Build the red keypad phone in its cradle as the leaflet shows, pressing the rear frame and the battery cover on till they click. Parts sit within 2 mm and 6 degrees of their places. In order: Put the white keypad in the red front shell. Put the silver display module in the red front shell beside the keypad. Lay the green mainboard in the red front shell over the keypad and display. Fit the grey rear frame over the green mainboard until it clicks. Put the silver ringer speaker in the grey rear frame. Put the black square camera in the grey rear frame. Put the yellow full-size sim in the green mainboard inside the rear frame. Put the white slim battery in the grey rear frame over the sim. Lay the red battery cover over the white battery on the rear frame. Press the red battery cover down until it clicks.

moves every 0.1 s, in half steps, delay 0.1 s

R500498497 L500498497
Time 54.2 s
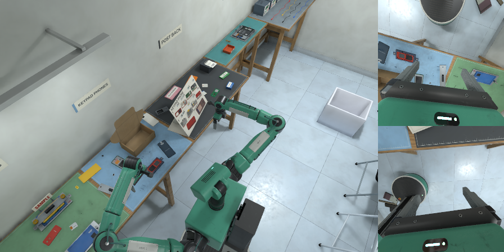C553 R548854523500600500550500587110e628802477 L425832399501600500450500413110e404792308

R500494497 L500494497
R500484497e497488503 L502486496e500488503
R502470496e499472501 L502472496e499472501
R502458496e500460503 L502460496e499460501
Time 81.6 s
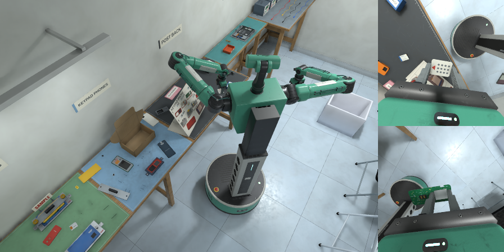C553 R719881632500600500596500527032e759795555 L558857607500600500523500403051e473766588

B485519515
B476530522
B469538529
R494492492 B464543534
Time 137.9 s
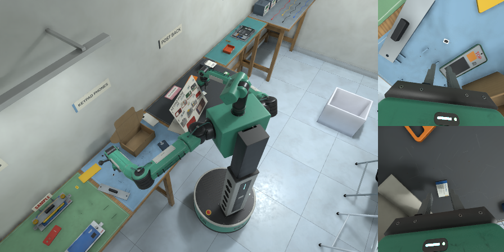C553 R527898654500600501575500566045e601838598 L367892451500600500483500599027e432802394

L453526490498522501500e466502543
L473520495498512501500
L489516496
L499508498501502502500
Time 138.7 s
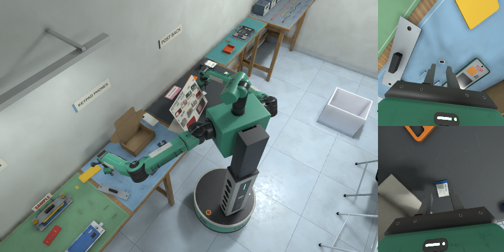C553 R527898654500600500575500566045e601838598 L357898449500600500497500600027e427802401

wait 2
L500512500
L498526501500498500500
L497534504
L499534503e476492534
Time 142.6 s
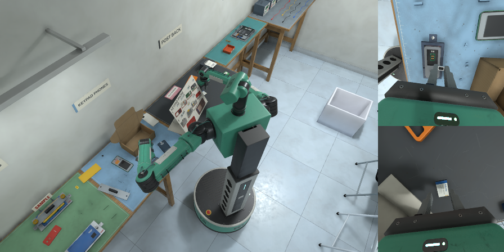C553 R527898654500600500575500566045e601838598 L427892469500600500423500564016e440797385

L532530507500490500500
L514522502
L506512499
hold
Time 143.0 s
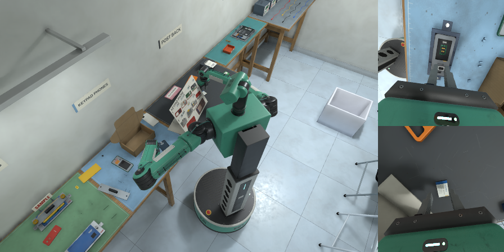C553 R527898654500600500575500566045e601838598 L433899470500600500419500559016e437798388

L502498499
hold
hold
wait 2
L504506498500498500500
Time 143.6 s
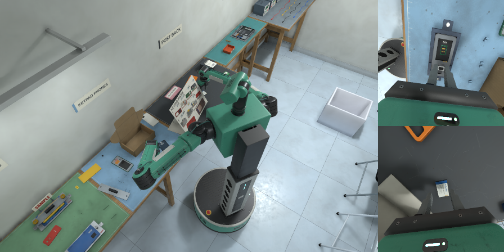C553 R527898654500600500575500566045e601838598 L433899470500600500419500559016e437798388

L504514498
L502512499
L502508499
hold
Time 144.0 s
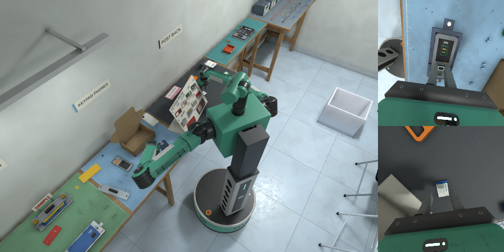C553 R527898654500600500575500566045e601838598 L433901470500600500419500558016e435798390

hold
hold
hold
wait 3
L502498499500500500507
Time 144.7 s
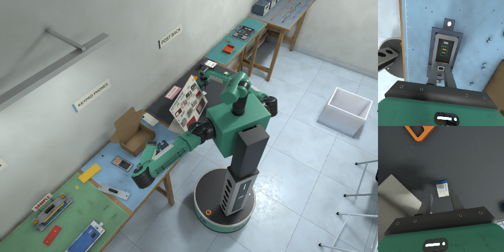C553 R527898654500600500575500566045e601838598 L433902470500600500419500558016e435798390

hold
hold
hold
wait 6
L497482499
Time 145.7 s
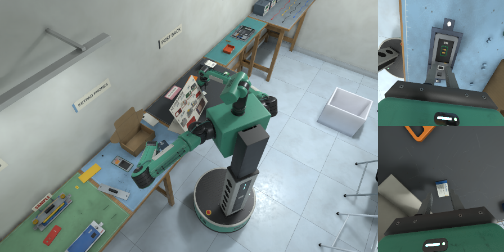C553 R527898654500600500575500566045e601838598 L433902470500600500419500558023e435798390

L489466501
L463454502500498500500e514506487
L432448502500496500500
L403450498500494500500
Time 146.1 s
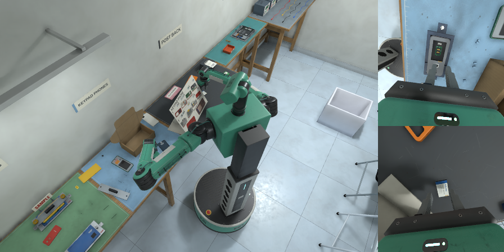C553 R527898654500600500575500566045e601838598 L424893471501600500418500557023e438798387

L388458494500494500500e494504505
L382468491502490499500e486508513
L381474484503486501500e484508517
L382480477501484502500e479506521
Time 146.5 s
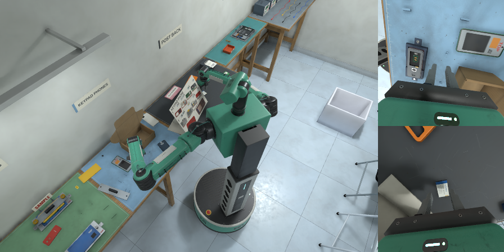C553 R527898654500600500575500566045e601838598 L399886469501600501414500551023e437799389

L379486476500482500500e472506529
L378492477502476499500e464506540
L380496478503470501500e465504542
L379500481503464501500e457504554
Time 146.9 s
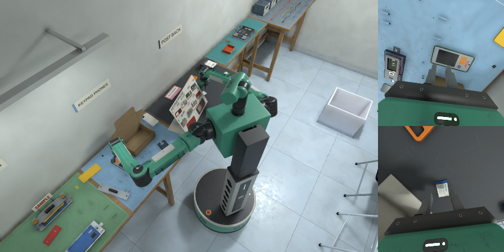C553 R527898654500600500575500566045e601838598 L372884465502600503406501535023e430801396

L378504486504458500500
L377510500505446502500
L382514518505436502500
L393518545505426502500
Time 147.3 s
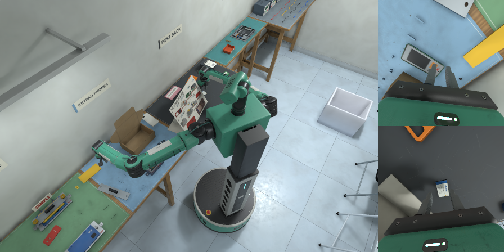C553 R527898654500600501575500566045e601838598 L345887465501600508400501497023e419800413

L407520570506420504500
L434520583505426506500
L457522585505436506500
L479528570504452505500
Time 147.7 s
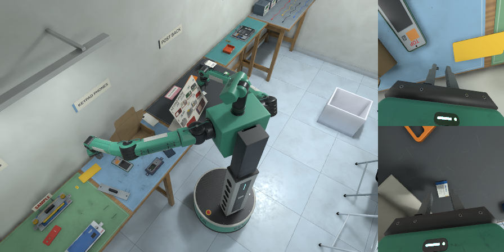C553 R527899654500600500575500566045e601838598 L329891482494599511416501446023e410800437

L491532551502470504500
L498528528501486502500
L502520508501494502500
L504510500
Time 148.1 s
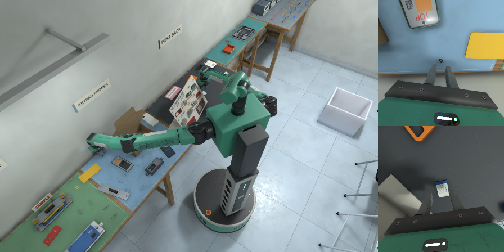C553 R527899654500600500575500566045e601838598 L327898489491599511424500435023e409803445

hold
L504496498
hold
hold
hold
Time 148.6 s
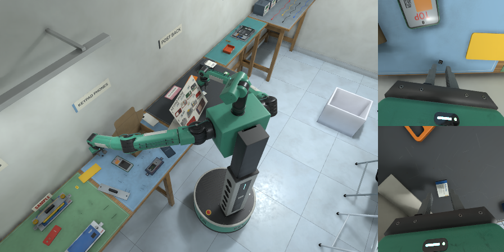C553 R527898654500600500575500566045e601838598 L327898489491599511424500435023e409803446

hold
hold
hold
L504494498
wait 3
L503508501500510500500
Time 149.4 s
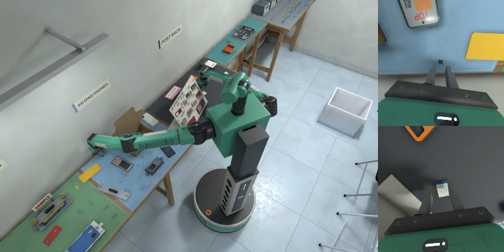C553 R527898654500600500575500566045e601838598 L327898489491599511424500435023e409803445

L502522504500518500500
L503530505498516501500
L502532504498512501500
L503524501
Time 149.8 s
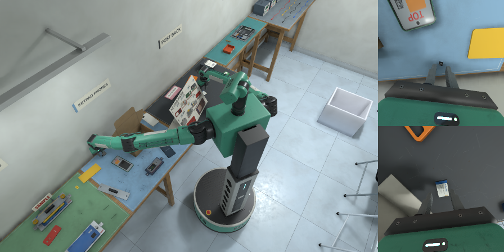C553 R527898654500600500575500566045e601838598 L327904490492599511418500443023e409807451

L504514498500502500500
hold
hold
hold
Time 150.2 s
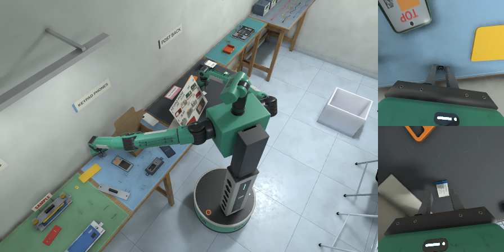C553 R527898654500600500575500566045e601838598 L327907490492599511417500444023e409809452

hold
hold
L504498498
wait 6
L504496498
L504494498
hold
L504494500500500500486
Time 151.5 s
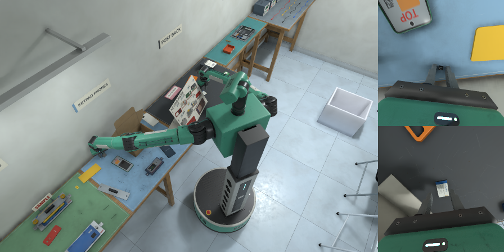C553 R527898654500600500575500566045e601838598 L327907490492599511417500444023e409809452

hold
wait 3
L504496498
L504494498
L504480498
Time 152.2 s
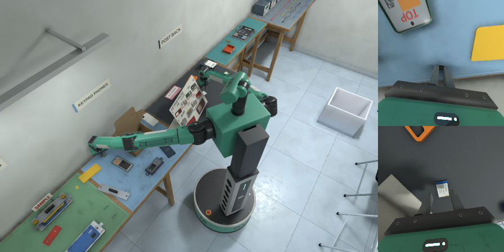C553 R527898654500600500575500566045e601838598 L327907490493599511417500444011e409809452

L508462494
L518444478500506500500
L533432457500510500500
L553434436502516499500
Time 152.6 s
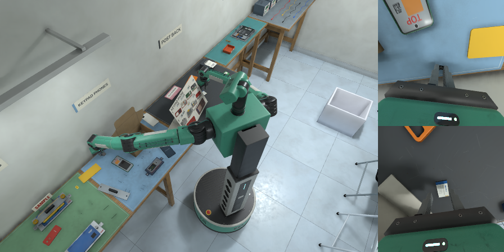C553 R527899654500600500575500566045e601838598 L329898487493599511415500447011e410802439

L571442421502524499500
L583454415500530500500
L589466417500534500500e561512375
L596474424500538500500e566518388
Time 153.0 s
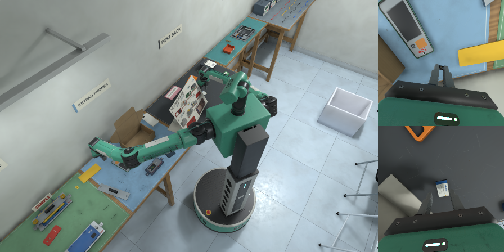C553 R527898654500600500575500566045e601838598 L344887471494599513407499463011e421800409

L604480431501542497500e569516400
L612486443501546497500e571506412
L619492453499550498500e568506425
L625496473499550498500e564496435
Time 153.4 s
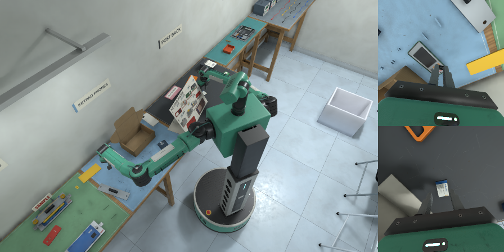C553 R527898654500600500575500566045e601838598 L366884457499599514400499494011e437802388

L625502492501548497500e554496451
L625508510501548497500e544496463
L623510524499544498500e529492477
L621514534499538498500e514488489
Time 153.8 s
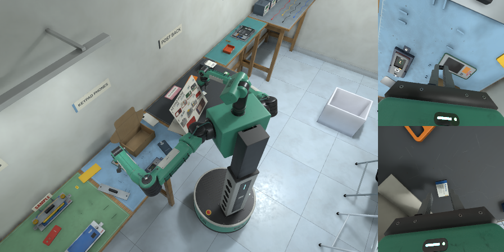C553 R527898654500600500575500566045e601837598 L392885456504599514404499529011e448801379

L619516544499534498500e503488496
L613520549501530497500e490492507
L607520550502524499500e481496516
L601522547500518500500e476500519
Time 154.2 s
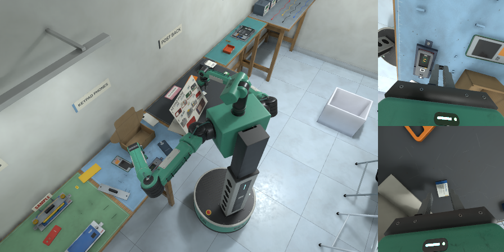C553 R527898654500600500575500566045e601837598 L416889466507599512414500551011e447799379

L588524539500512500500e471502523
L570526530501508497500e471504523
L551528518501504497500
L531524509
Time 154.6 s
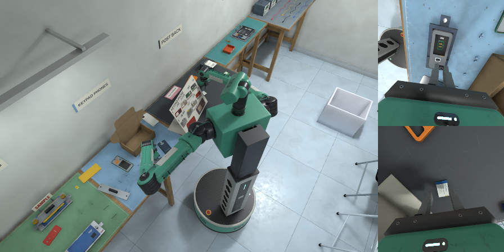C553 R527899654500600500575500566045e601838598 L432894473508599511418500557011e443800383

L514518502
L504510500
hold
hold
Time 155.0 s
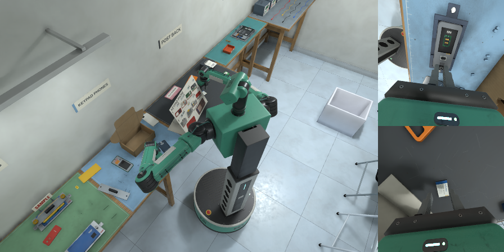C553 R527898654500600501575500566045e601838598 L436898474509599512419501558011e440800385

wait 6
L502500499
hold
hold
L502498499
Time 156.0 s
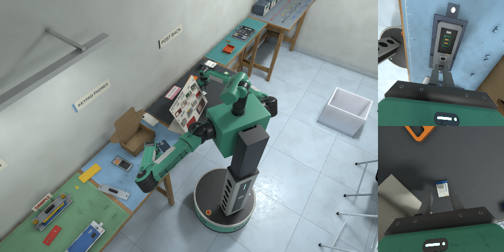C553 R527898654500600500575500566045e601838598 L436899474509599512419501558011e440800385

hold
L502500499
L503506501500502500500
L503512501
L503512501
L502508499
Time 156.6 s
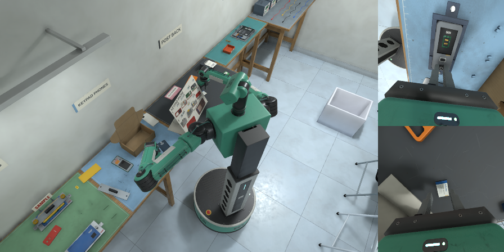C553 R527898654500600500575500566045e601838598 L436901474509599511419501559011e439800387

hold
hold
L502498499
hold
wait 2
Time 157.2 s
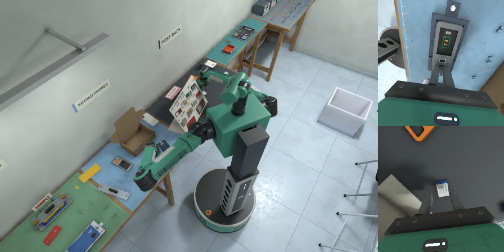C553 R527898654500600500575500566045e601838598 L436902474509599511419501559011e438800387

hold
L502498499501500502508
hold
hold
hold
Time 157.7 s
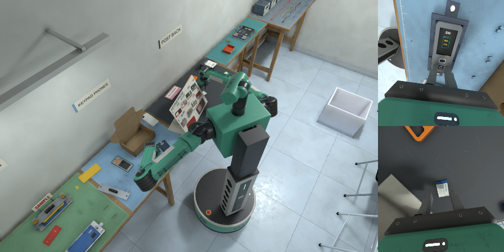C553 R527898654500600500575500566045e601838598 L436902474509599512419500559019e438800387

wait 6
L503482501500502500500
L503466505500506500489
L502454523500522500500
L501452544500542500500e468502531
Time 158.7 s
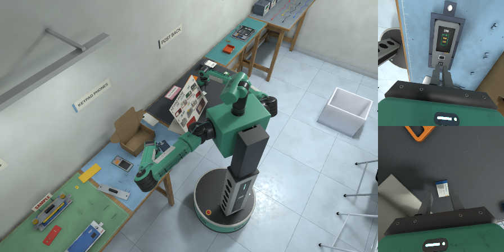C553 R527898654500600501575500566045e601838598 L436896476510599511424500565007e438799387

L498454565498562501500e445508560
L495458580498576501500e429504579
L496462587500582500500
L498462588500582500500
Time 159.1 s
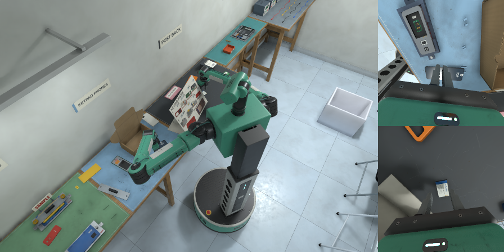C553 R526899654500600500575500566045e601838598 L435887493514599504467500594007e426800402

L497458586500582500500
L496456584500582500500
L497458577501576502500
L498462568501566502500
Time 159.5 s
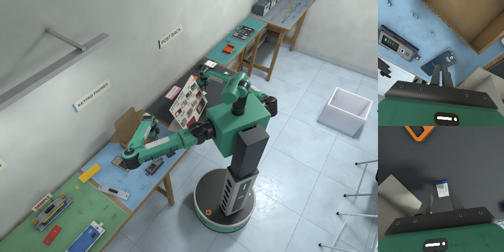C553 R527898654500600500575500566045e601838598 L434878511514599496526500596007e414799423

L498468555500552500500
L499472543500542500500
L499480530500528500500
L502488517500518500500
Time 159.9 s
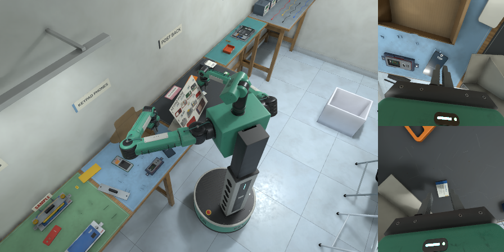C553 R527898654500600500575500566045e601838598 L433873521512599492556500583007e411797435

L501492506
L503496501
hold
hold
R504512500
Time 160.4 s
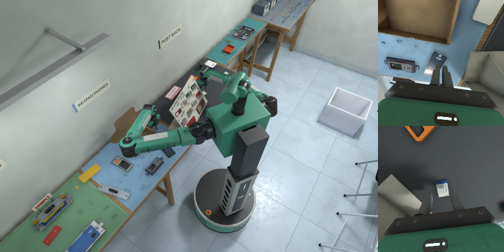C553 R527898654500600500575500566045e601838598 L433872522511599492559500581007e410797436

R507526501
R507534501
R507532501
R504524498498498501500
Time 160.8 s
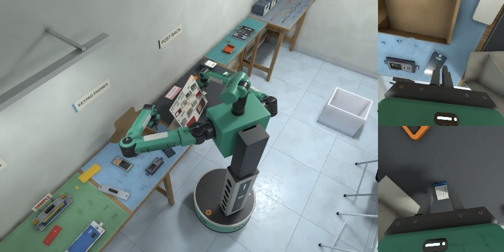C553 R527904655500600500575500566045e600840597 L433872522511599492559500581007e410797436

R504516498
R504506498500500500500
R504500498
hold
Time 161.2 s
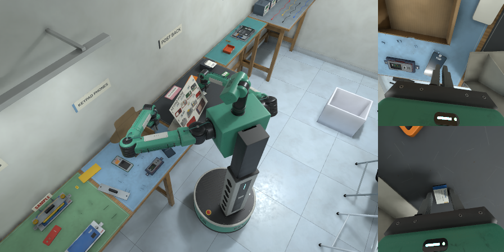C553 R528907655500600500575500566045e599841597 L433872522511599492558500581007e410797436

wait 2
R504496498
hold
R501494497
R501494497500500500487
R502496499
